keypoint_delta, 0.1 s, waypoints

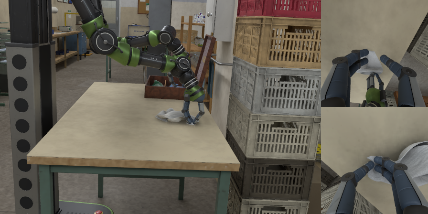R 159 418 1449, 0 100 0, -91 0 41, 0, tips 0 -9 147, 12 7 147, -12 6 148. L 103 294 1629, 0 100 0, 99 1 17, 26, tips 0 22 145, 12 -21 147, -12 -21 147. Base. Camera 1286, 1 25 97, 100 -5 0

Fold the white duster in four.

R500503500498500499498500498t500513495i500492497m500493496 L501500500504501500495501500t500500500i500500500m500500500 B500500500
